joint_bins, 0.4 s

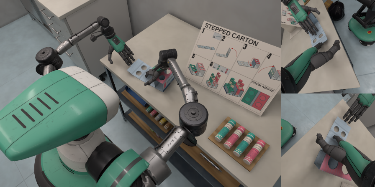R joints 108 11 -95 68 -77 72 148, 568 46 20, 0 -33 -95, 5 94 -33, 65, tips 90 72 72, 28 143 96, 5 160 94, -16 147 96, -39 124 84. L joints 97 62 -75 77 104 -90 -69, 554 369 39, -3 27 -96, -10 96 28, 59, tips 90 -72 73, 26 -143 97, 4 -149 108, -18 -147 96, -39 -125 83. Torso joints 147. Base. Camera 59 -368 878, 37 44 -82, 65 -75 -10

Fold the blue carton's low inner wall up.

128 128 128 128 128 128 128 132 128 128 128 127 128 128 127 128 128 127 126 131 128 128 128 130 128 131 130 130 125 132 164 128 128 128 128 128 128 128 129 129 128 128 128 128 128 128 128 128 128 128
